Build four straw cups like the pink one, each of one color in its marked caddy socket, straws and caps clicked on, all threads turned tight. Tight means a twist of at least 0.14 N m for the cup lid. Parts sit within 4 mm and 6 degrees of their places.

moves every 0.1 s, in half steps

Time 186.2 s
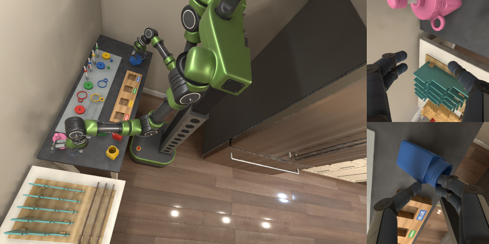C559 R503767507505600503594494532021t500481645i512520647m488520646e576720449 L427753312440577480580559490070t500544646i512457647m488457647e527720347

Rt500508497i500493498m500493498
Ri500493498m500493498
Rt500506498
Rt500505499m500495499
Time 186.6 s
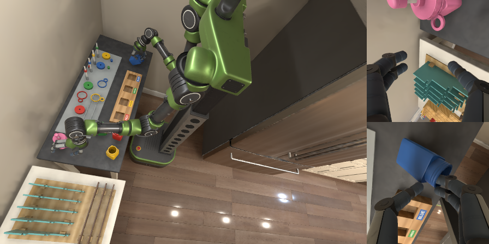C559 R503767507505600503594494532017t500484644i512518647m488518646e576720449 L427753312440577480580559490070t500544646i512457647m488457647e527720347

Rt500506498m500494498
hold
Rt500504499i500496498m500496499
Rt500495501i500504500m500504500
Rt500482502i500515500m500515501
Rt500476501i500520500m500520500
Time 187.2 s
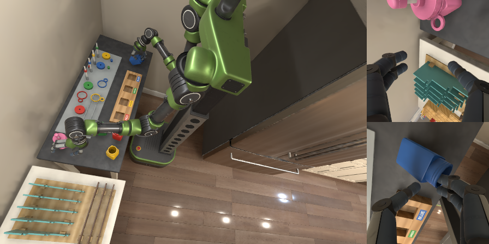C559 R503767507505600503594494532035t500474646i512526647m488526647e576720449 L427753312440577480580559490070t500544646i512457647m488457647e527720347

Rm500517500
Rt500490500
hold
hold
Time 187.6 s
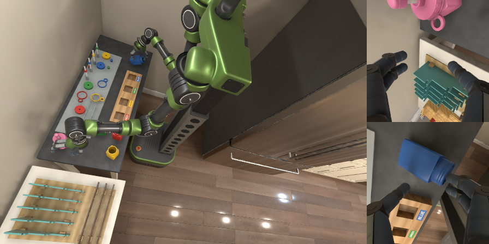C559 R503767507505600503594494532061t500460646i512538646m488539646e576720449 L427753312440577480580559490070t500544646i512457647m488457647e527720347

hold
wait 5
R502494499
R504484499497498503500
R506476498496498506500
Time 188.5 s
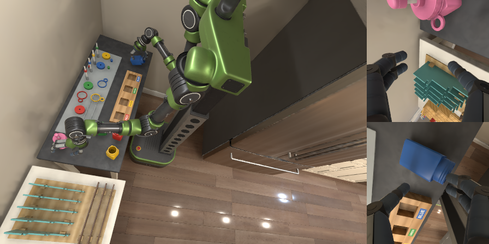C559 R503765507504600502594495533062t500460646i512539646m488539646e576720449 L427753312440577480580559490070t500544646i512457647m488457647e527720347

R506482498495498504500
R504490499
hold
hold
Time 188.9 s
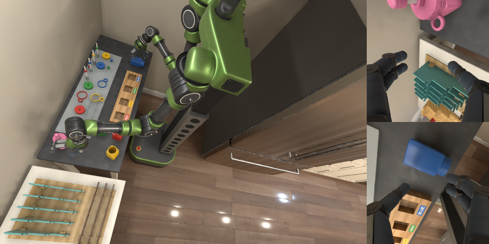C559 R503764507503600501594497534062t500460646i512539646m488539646e575720449 L427753312440577480580559490070t500544646i512457647m488457647e527720347

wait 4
R504500499
hold
hold
hold
R501500502509488505500t500495500i500505500m500505500
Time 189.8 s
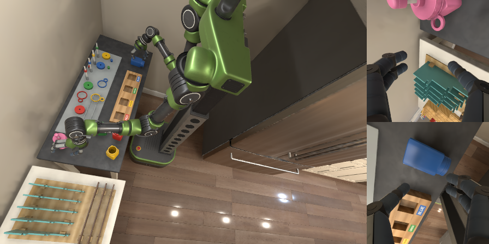C559 R504764507503600501594497534062t500460646i512539646m488539646e576720449 L427753312440577480580559490070t500544646i512457647m488457647e527720347

R501500504516474509500
R502500506526454516500
R503500507532440522500
R501504508536428531500
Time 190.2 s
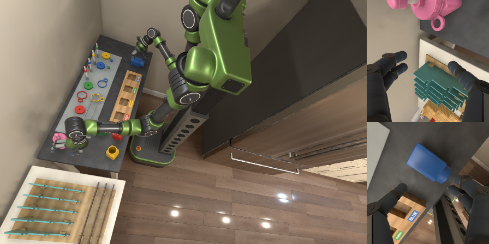C559 R503764508493599514584498555071t500455646i512543646m488543646e578719445 L427753312440577480580559490070t500544646i512457647m488457647e527720347

R502508510536422537500i500501500
R503516512534420542500
R503524514528420545500
R501540514522428545500
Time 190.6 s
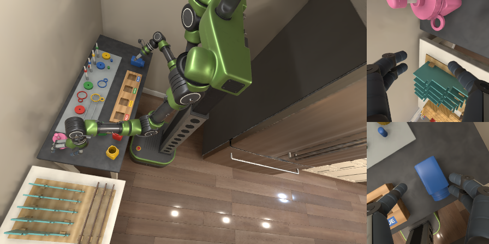C559 R503766510461589522549500587071t500455646i512544646m488543646e577718439 L427753312440577480580559490070t500544646i512457647m488457647e527720347

R500552515515438539500
R500560511509456529500
R502556506505474517500
R503538501
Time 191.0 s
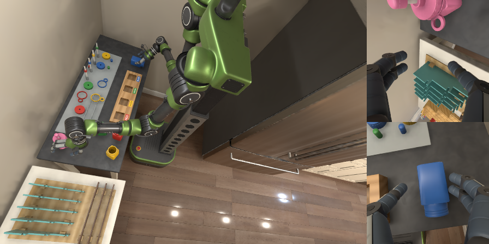C559 R502776512438578513521500598071t500455646i512544646m488544646e571720442 L426753312440577480580559490070t500544646i512457647m488457647e527720347

hold
hold
hold
hold
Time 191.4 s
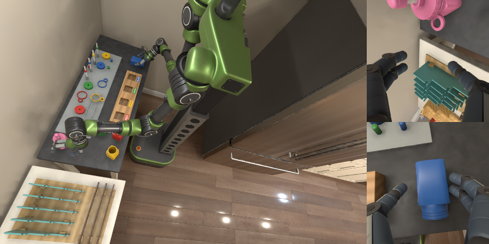C559 R502778512437577512519500598071t500455646i512544646m488544646e571720443 L427753312440577480580559490070t500544646i512457647m488457647e527720347

R496520500500498500500
R490540497502496499500
R492554497
R497554497500496500500
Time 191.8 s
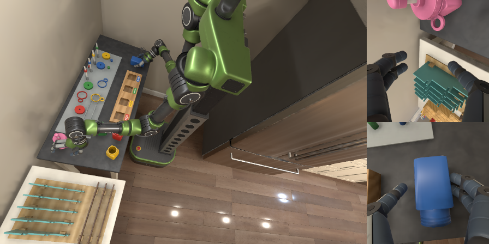C559 R501784511438577512518499598072t500455646i512544646m488544646e571720445 L427753312440577480580559490070t500544646i512457647m488457647e527720347

R499544498
R502532499
R503524497m500501501
Rm500502502
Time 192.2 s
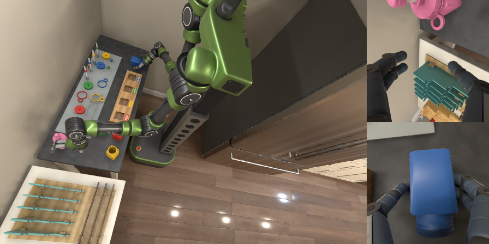C559 R500788512437576513516497599071t500455646i512544646m488543645e570720446 L427753312440577480580560490070t500544646i512457647m488457647e527720347

hold
R504520499493502498500m500502503
hold
hold
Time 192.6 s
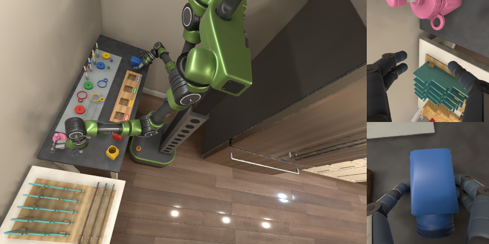C559 R500788512437576514516495599071t500455646i512544646m488543645e570720445 L427753312440577480580560490070t500544646i512457647m488457647e527720347

Rt500504500i500496500m500496503
Rt500505500i500495500m500495502
Ri500495500
Rt500505500i500495500m500495501
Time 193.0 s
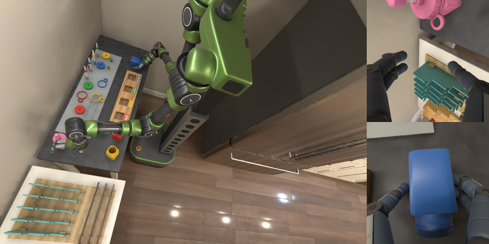C559 R500788512437576515517495598064t500459646i512540646m488541645e571720445 L427753312440577480580560490070t500544646i512457647m488457647e527720347

Rt500505500i500495500m500495501
Rt500505500i500495500m500495501
Rt500505500i500495500m500499501
Rt500505500i500495500
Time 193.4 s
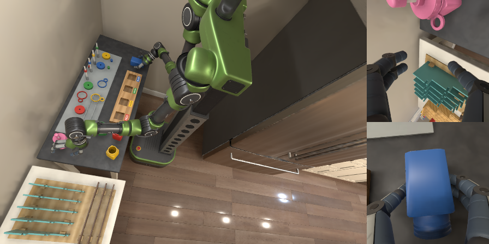C559 R500788512437576515517495598057t500464646i512535647m488541645e571720445 L427753312440577480580560490070t500544646i512457647m488457647e527720347

Rt500503500i500498500m500497502
Rt500507498i500494499m500492501
Rt500512497i500490498m500488501
Rt500513497i500489498
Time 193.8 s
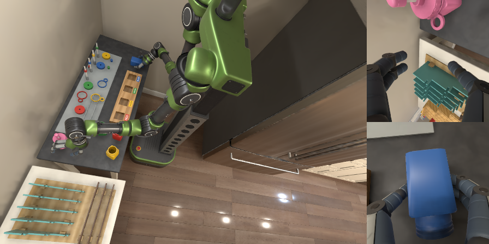C559 R500788512437576515517495598054t500467645i512536647m488541645e570720445 L427753312440577480580560490070t500544646i512457647m488457647e527720347

Rt500512497i500487498m500487501
hold
hold
R504496494
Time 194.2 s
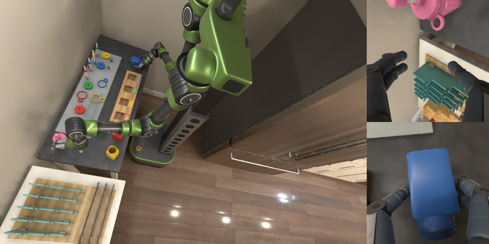C559 R500788512437576515517495598052t500469644i512537647m488540645e570720445 L427753312440577480580560490070t500544646i512457647m488457647e527720347

R502472495488502496500
R492454497486512480500
R479444502484526459500
R472456500478536438500
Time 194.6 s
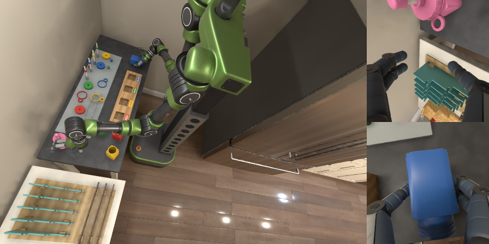C559 R500784512444582513520499598051t500469644i512537647m488537646e572720446 L426753312440577480580559490070t500544646i512457647m488457647e527720347

R468472500471542428500
R466486501465546423500
R464496501459548424500
R465498503454548428500
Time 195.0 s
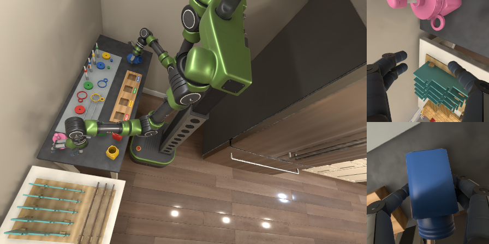C559 R495779511487599506545501589051t500468644i512536647m488537646e564722461 L427753312440577480580559490070t500544646i512457647m488457647e527720347

R467500503449548430500
R467500504444548434500
R469500504440548440500
R472500505440546446500
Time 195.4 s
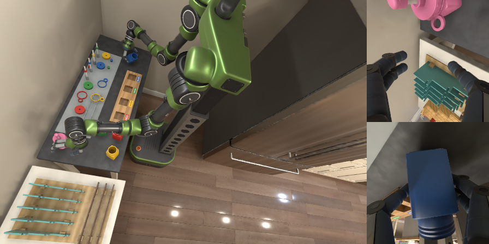C559 R488780511529590466572503569051t500468644i512536647m488537646e545718481 L426753312440577480580559490070t500544646i512457647m488457647e527720347

R475502503441542455500
R482502503450534466500
R487500501463526476500
R496500500478516487500
